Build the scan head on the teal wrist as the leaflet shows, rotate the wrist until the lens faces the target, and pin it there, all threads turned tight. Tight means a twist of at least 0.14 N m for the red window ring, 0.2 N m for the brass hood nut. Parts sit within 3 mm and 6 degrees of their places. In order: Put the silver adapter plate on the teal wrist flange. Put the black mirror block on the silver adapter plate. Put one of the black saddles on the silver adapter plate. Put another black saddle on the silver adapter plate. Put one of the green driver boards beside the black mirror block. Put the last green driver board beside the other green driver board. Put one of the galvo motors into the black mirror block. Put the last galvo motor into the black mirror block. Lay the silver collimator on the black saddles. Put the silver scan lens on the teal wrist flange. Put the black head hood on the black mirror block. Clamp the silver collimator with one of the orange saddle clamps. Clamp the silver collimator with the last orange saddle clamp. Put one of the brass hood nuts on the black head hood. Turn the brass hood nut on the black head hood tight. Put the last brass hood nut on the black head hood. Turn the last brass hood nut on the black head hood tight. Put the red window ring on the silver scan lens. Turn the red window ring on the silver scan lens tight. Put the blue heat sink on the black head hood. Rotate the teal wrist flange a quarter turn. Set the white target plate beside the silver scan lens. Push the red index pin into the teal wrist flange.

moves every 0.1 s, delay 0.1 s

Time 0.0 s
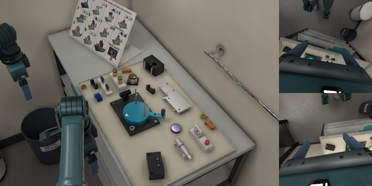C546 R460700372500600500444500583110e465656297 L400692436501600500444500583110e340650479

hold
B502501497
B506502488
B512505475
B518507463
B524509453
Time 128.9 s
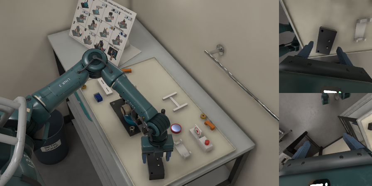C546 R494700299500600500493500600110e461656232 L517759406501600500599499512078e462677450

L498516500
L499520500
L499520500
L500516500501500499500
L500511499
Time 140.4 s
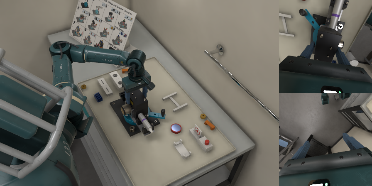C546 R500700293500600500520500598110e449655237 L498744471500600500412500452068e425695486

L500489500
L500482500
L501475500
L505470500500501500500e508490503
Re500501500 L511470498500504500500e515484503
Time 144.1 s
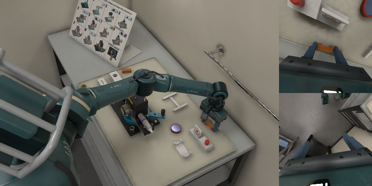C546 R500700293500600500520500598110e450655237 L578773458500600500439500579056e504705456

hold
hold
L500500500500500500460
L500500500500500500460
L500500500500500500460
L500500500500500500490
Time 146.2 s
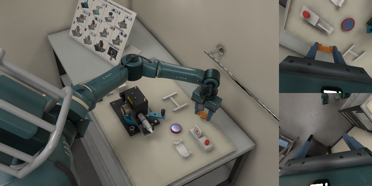C546 R500700293500600500520500598110e450655237 L563752457501600500417500556048e487696474

L450490497500470501500
L449492497500469501500
L449493497499469501500
L448494497499469501500
L448495497500470501500
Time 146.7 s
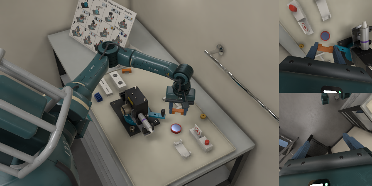C546 R500700293499600500520500598110e450655237 L535747455500600500400500502048e464692486

L448496496500471501500
L450497496500474501500e455494507
L456500497500480501500e461496503
L465503498499485501500e467496501
L477507499499491501500e478498500
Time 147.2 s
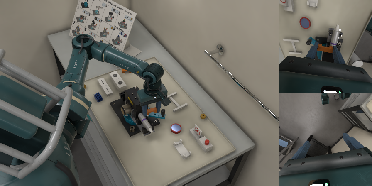C546 R499700293500600500520500598110e450655237 L509746454500600500409500458048e441688488

L488508499500496500500e487498500
hold
L499501500
hold
hold
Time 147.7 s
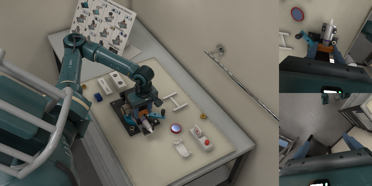C546 R500700293500600500520500598110e450656237 L504748453500600500412500452048e438687488

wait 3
L500501500
L500503499
L499505498501500500500
L499505499
L500504500
L500504500
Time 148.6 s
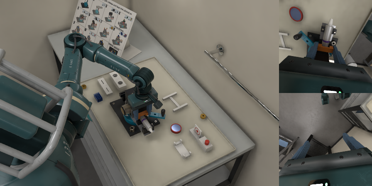C546 R500700293500600500520500598110e450656237 L504750453500600501412500452048e439687488

L500505500
L500505500
L500505500
L500505499
L500504500
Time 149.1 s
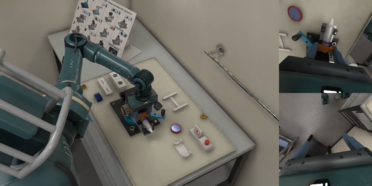C546 R500700293500600500520500598110e450656237 L504753453500600501412500452048e439687488

L500505500
L500507500
L500508499
L500510499
L500511499
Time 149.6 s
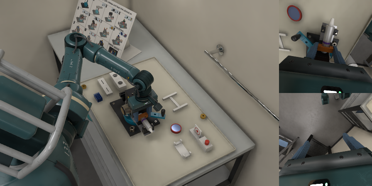C546 R499700292500600500520500598110e450656237 L504753453500600501412501452048e439687488

L501501500
L500500500
hold
hold
hold
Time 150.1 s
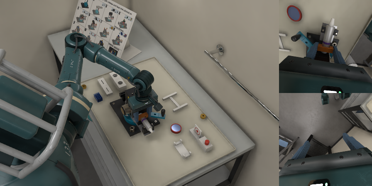C546 R499700292500600500520500598110e450656237 L504753453500600501412500452048e439687488

hold
L500500499500500500510
hold
hold
L500500500
hold
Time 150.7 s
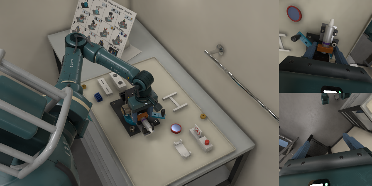C546 R500700293500600500520500598110e450656237 L504753453500600501412500452058e439687488

L500499500
L500497500
L500491500
L500483500
L500465501
L500447502
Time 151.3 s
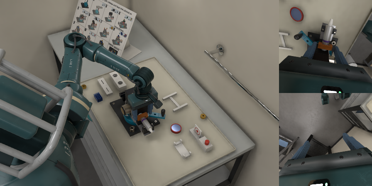C546 R500700293500600500520500598110e450656237 L504744453500600501412501452058e438687488

L499437506500501501500
L498435512500503501510
L495444527500504501500e495495500
L491458542500505501500e482482497
L488485551499505501500e467472493
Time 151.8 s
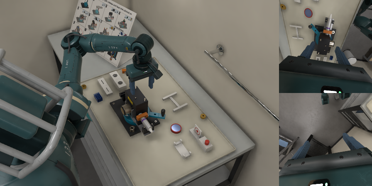C546 R500700293500600500520500598110e450655237 L502714464500600500410500457068e435684488

L488513555500506500500e464477491
L488529556501506499500e471489492
L488536555501506500500
L488539554500506500500
L488539553500506500500
